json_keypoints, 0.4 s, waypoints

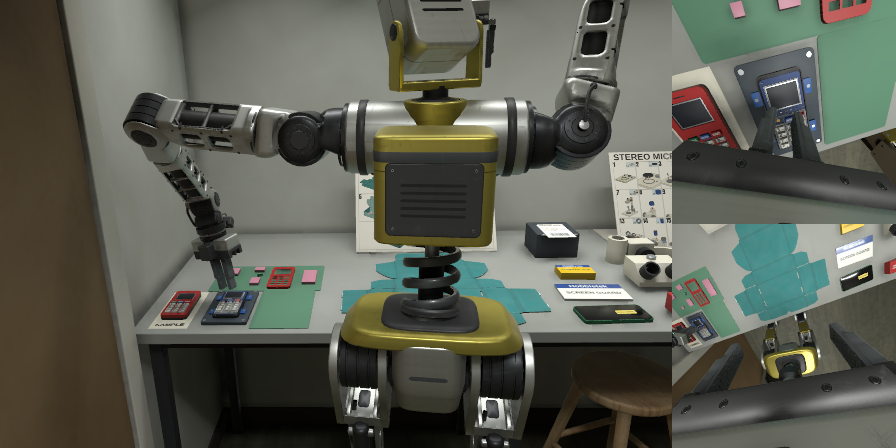R 338 -47 554, 0 0 -100, 0 -100 0, 110. L 259 485 55, -2 -19 -98, -31 -93 18, 20. Base. Camera -869 4 589, 94 17 -31, 17 -98 -3
{"right": {"points": [337.8, -47.5, 674.3, 337.9, 17.7, 554.4, 337.8, -112.3, 554.2]}, "left": {"points": [261.3, 507.4, 173.1, 252.3, 466.7, 58.8, 264.8, 503.8, 51.5]}, "base": [0.0, 0.0, 0.000]}

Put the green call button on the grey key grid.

{"right": {"points": [338.0, -47.6, 674.3, 338.0, 17.5, 554.4, 338.0, -112.5, 554.2]}, "left": {"points": [332.0, 485.3, 178.5, 303.6, 466.3, 61.7, 338.3, 485.3, 57.0]}}
